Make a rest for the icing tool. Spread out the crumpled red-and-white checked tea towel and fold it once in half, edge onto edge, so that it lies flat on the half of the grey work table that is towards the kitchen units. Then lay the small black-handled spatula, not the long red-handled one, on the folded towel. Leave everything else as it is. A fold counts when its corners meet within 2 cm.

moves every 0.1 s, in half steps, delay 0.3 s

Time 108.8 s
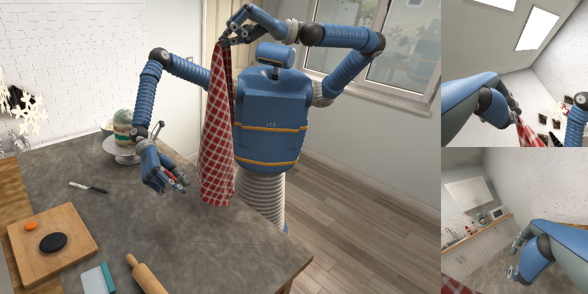C530 R467682475580557484486492401019t526543698i537606700m503570619r482565607e429584603 L504545527417555501555583499000t520436697i538423699m511428602r481431590e670551577

R519520488505466494500 L494498545502538499500
R515516491505472494500 L495496536502532499500t509475492
R515510493504478495500 L497494532502526499500
R510508497502484496500 L498496524500520500500
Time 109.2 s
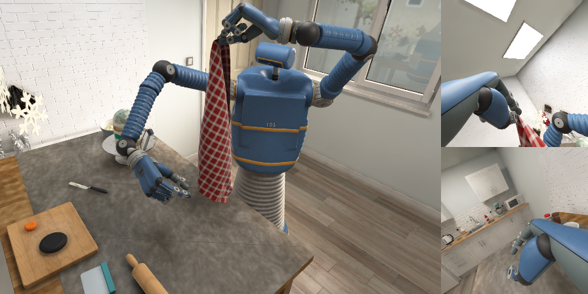C530 R470686474584553508511497401019t526543698i537606700m503570619r482565607e437596585 L502545535421557521555582485000t520436697i538423699m511428602r481431590e659554572

R510502500500490497500 L500498520501514502500
L503498513501508502500
L503496508
R504496502500500500500 L504496505
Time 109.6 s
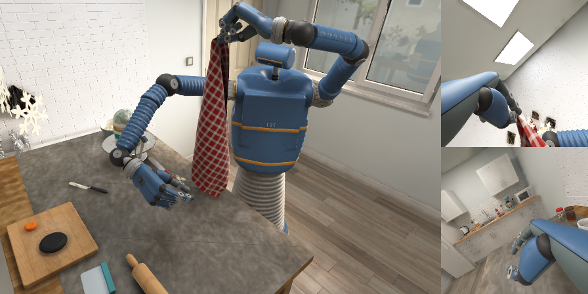C530 R472689473583551521525500403019t526543698i537606700m503570619r482565607e442607576 L502545540425558533553582477000t520435697i538423699m511428602r481431590e650558569

hold
hold
hold
hold
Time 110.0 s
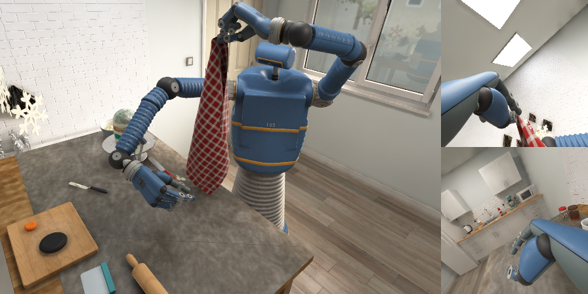C530 R473690473583550524528500404019t526543698i537606700m503570619r482565607e442610574 L501545542427557536551582475000t519435697i538423699m511428602r481431590e648559568

hold
hold
hold
hold
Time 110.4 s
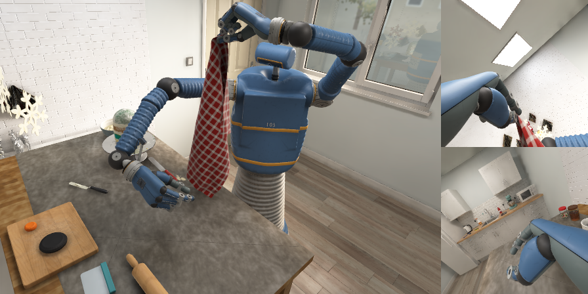C530 R473690473583550525529500404019t526543698i537606700m503570619r482565607e442610574 L501545542427557536551582475000t519435697i538423699m511428602r481431590e648559568

hold
hold
hold
hold
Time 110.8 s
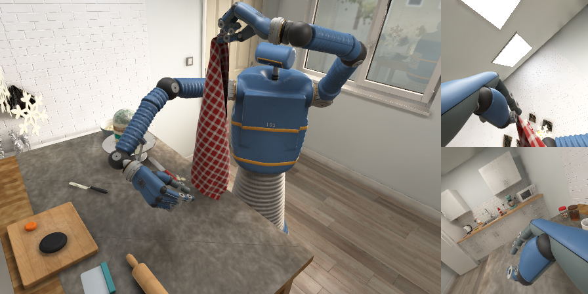C530 R473690473583550524528500404019t526543698i537606700m503570619r482565607e442610574 L501545542427557536551582475000t519435697i538423699m511428602r481431590e648559568

hold
hold
hold
hold
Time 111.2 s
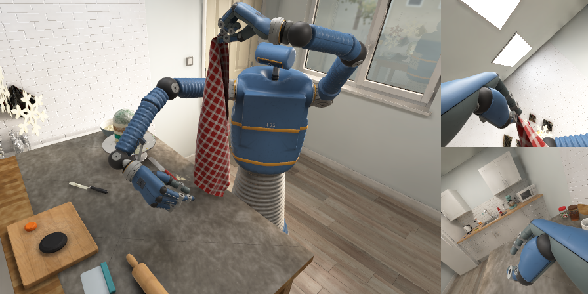C530 R473690473583550524528500404019t526543698i537606700m503570619r482565607e442610574 L501545542427557536551582475000t519435697i538423699m511428602r481431590e648559568

hold
hold
hold
hold
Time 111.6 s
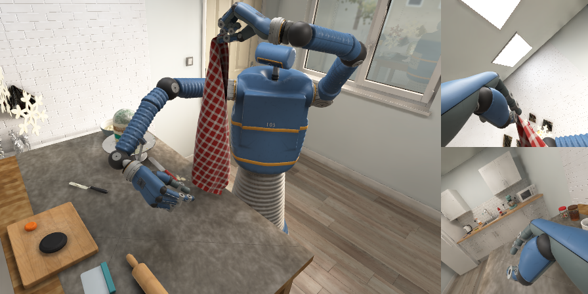C530 R473690473583550524528500404019t526543698i537606700m503570619r482565607e442610574 L501545542427557536551582475000t519435697i538423699m511428602r481431590e648559568

hold
hold
hold
hold
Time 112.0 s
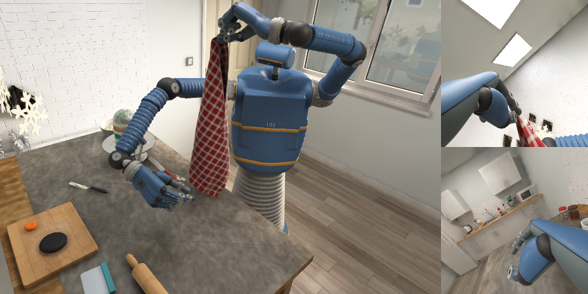C530 R473690473583550524528500404019t526543698i537606700m503570619r482565607e442610574 L501545542427557536551582475000t519435697i538423699m511428602r481431590e648559568

hold
hold
hold
hold
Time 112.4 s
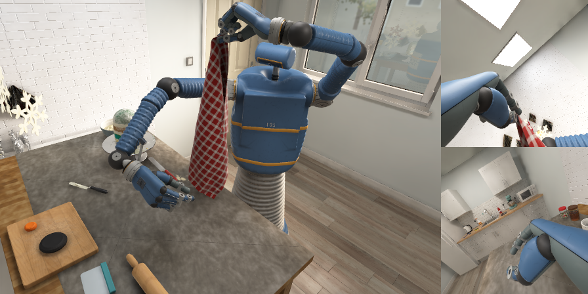C530 R473690473583550524528500404019t526543698i537606700m503570619r482565607e442610574 L501545542427557536551582475000t519435697i538423699m511428602r481431590e648559568

hold
hold
hold
hold
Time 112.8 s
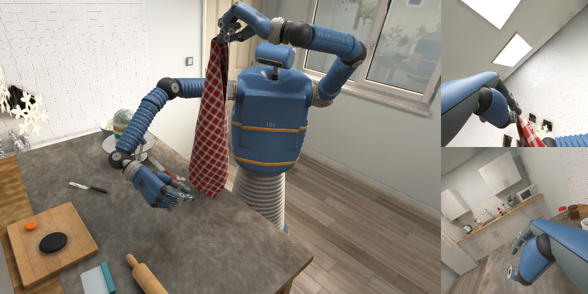C530 R473690473583550524528500404019t526543698i537606700m503570619r482565607e442610574 L501545542427557536551582475000t519435697i538423699m511428602r481431590e648559568

hold
hold
hold
hold
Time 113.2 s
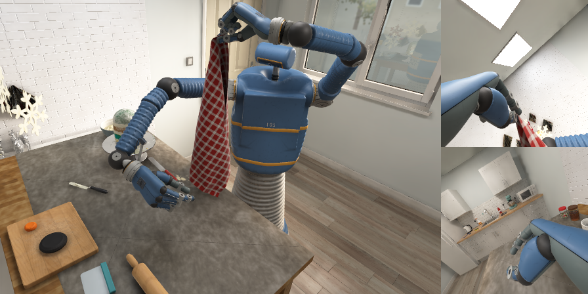C530 R473690473583550524528500404019t526543698i537606700m503570619r482565607e442610574 L501545542427557536551582475000t519435697i538423699m511428602r481431590e648559568

hold
hold
hold
hold
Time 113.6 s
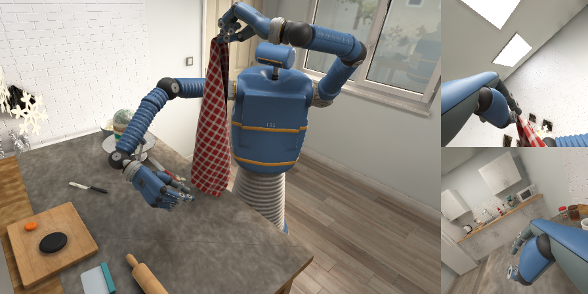C530 R473690473583550524528500404019t526543698i537606700m503570619r482565607e442610574 L501545542427557536551582475000t519435697i538423699m511428602r481431590e648559568

hold
hold
hold
hold
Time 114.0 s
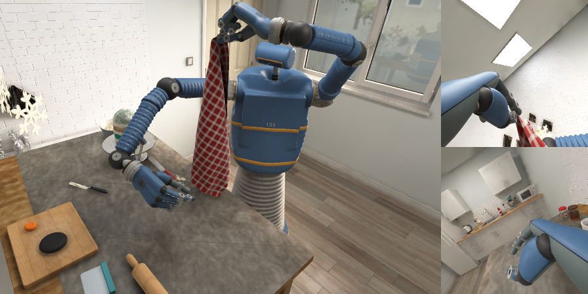C530 R473690473583550524528500404019t526543698i537606700m503570619r482565607e442610574 L501545542427557536551582475000t519435697i538423699m511428602r481431590e648559568

hold
hold
hold
hold
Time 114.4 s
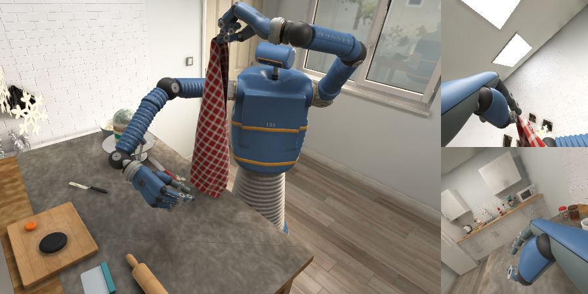C530 R473690473583550524528500404019t526543698i537606700m503570619r482565607e442610574 L501545542427557536551582475000t519435697i538423699m511428602r481431590e648559568

hold
hold
hold
hold
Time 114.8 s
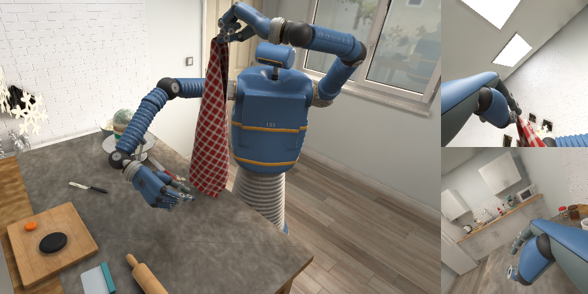C530 R473690473583550524528500404019t526543698i537606700m503570619r482565607e442610574 L501545542427557536551582475000t519435697i538423699m511428602r481431590e648559568

hold
hold
hold
hold
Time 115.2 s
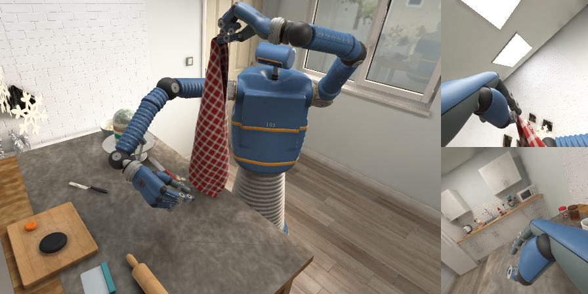C530 R473690473583550524528500404019t526543698i537606700m503570619r482565607e442610574 L501545542427557536551582475000t519435697i538423699m511428602r481431590e648559568

hold
hold
hold
hold
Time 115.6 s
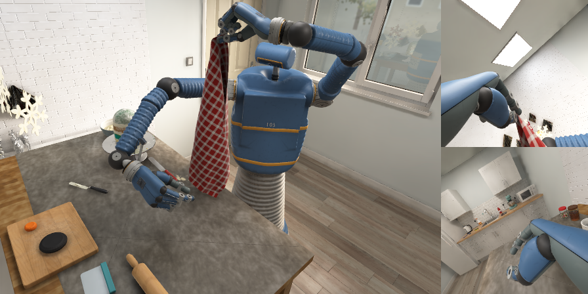C530 R473690473583550524528500404019t526543698i537606700m503570619r482565607e442610574 L501545542427557536551582475000t519435697i538423699m511428602r481431590e648559568

hold
hold
hold
hold
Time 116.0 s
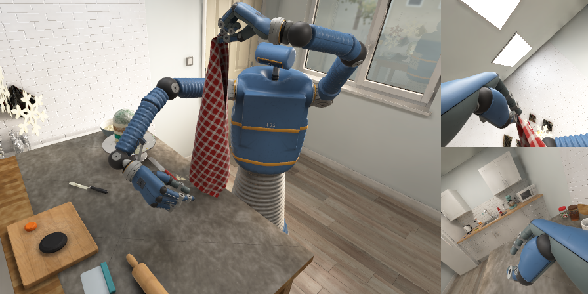C530 R473690473583550524528500404019t526543698i537606700m503570619r482565607e442610574 L501545542427557536551582475000t519435697i538423699m511428602r481431590e648559568

hold
hold
hold
hold
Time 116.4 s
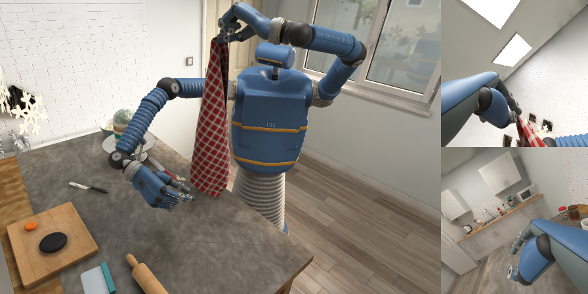C530 R473690473583550524528500404019t526543698i537606700m503570619r482565607e442610574 L501545542427557536551582475000t519435697i538423699m511428602r481431590e648559568

hold
L504504505
R505496504 L504514505
R507500502500498500500 L504532505499500498500
R510502503 L505550504499498498500
R510506503500496500500 L505570504497498500500
R511508504 L505588504497496500500
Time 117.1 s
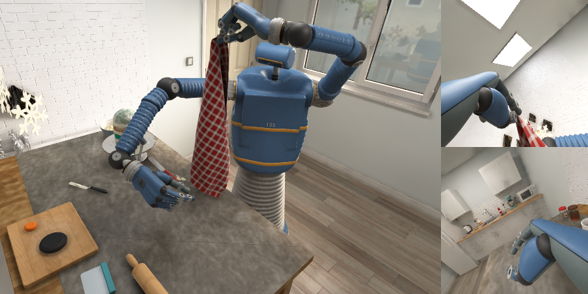C530 R473690473583550524528500404019t526543698i537606700m503570619r482565607e442610574 L501546542427557536551582475000t519435697i538423699m511428602r481431590e648559567

R512510503500496500500 L506604505497496500500e519530473
R512510503500496500500 L505616504496496498500
R514512502500494500500 L506620501496496498500
R514514502500494500500 L504618495496496498500
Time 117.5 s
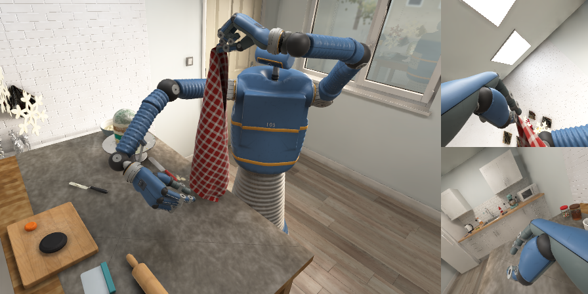C530 R474691473583550526530500405019t526543698i537606700m503570619r482565607e443612573 L501556542426558535552581474000t519434697i538423699m511428602r481431590e653561565

R514514502500494500500 L504608482496496498500
R514512502500496500500 L503598468496496495500
R514512505500496500500 L504584449496496495500
R514508505500496500500 L501572436496498495500
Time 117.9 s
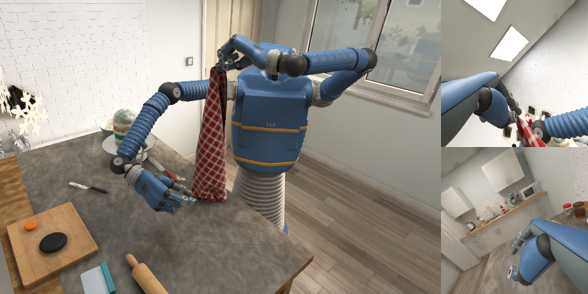C530 R475694473582550529533500406019t526543698i537606700m503570619r482565607e445615571 L501575542425559531553581474000t519434697i538423699m511428602r481431590e659566561

R514510505500494500500 L499562420496496495500
R512512503 L499552407
R514512502500494500500 L499548400496494495500e432550471
R512510503 L500546399e425554472
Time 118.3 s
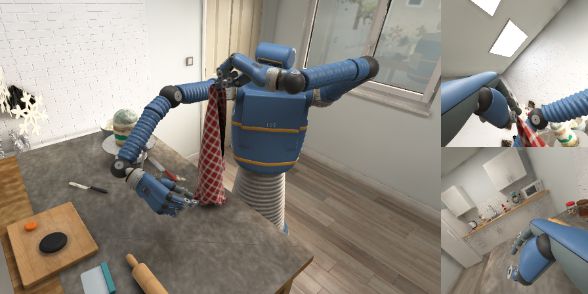C530 R477696472581550531536500407019t526543698i537606700m503570619r482565607e446618569 L501591534426560529555580474000t520434697i538423699m511428602r481431590e660573556

R514510505500496500500 L500540404496494498500
R511506504500496500500 L500536412496494498500
R511504504500496500500 L500530427496494498500
R511504504 L501524442
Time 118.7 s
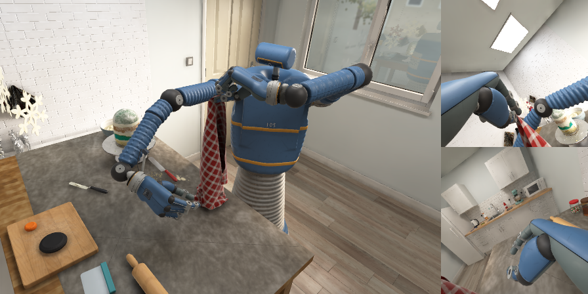C530 R478699472580550534539500408019t526543698i537606700m503570619r482565607e447622567 L501600518427562527557578474000t520434697i538422699m511428602r481431590e652579552

R509502505500498500500 L501518459
L502510473497496500500
R506496505 L503504488
hold
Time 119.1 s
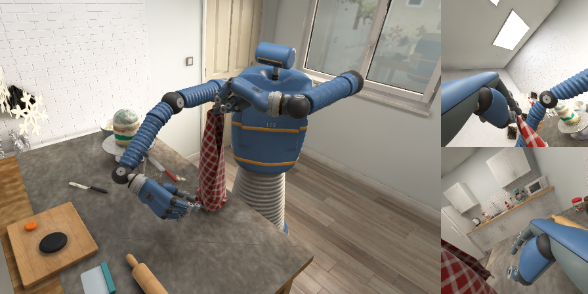C530 R479701472579550535541500409019t526543698i537606700m503570619r482565607e449625566 L500606504427564525558577474000t520434697i538422699m511428602r481431590e644586549

hold
L505496504500498500500
hold
hold
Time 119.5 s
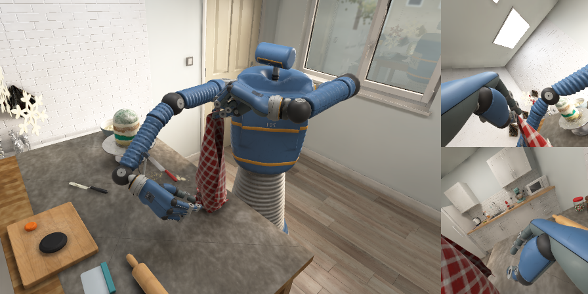C530 R480701472579550536541500409019t526543698i537606700m503570619r482565607e449625566 L500608500427564523559577474000t520434697i538422699m511428602r481431590e641589548

hold
hold
hold
hold
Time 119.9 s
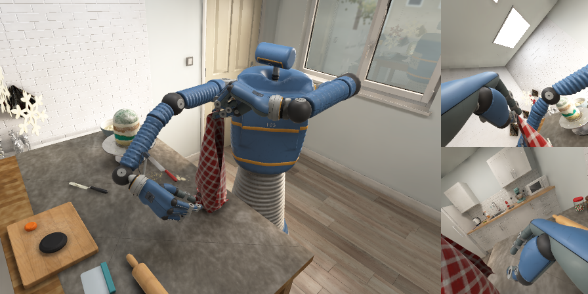C530 R480701472579550536541500409019t526543698i537606700m503570619r482565607e449625566 L500608500427564523559577474000t520434697i538422699m511428602r481431590e642588548

hold
hold
hold
hold
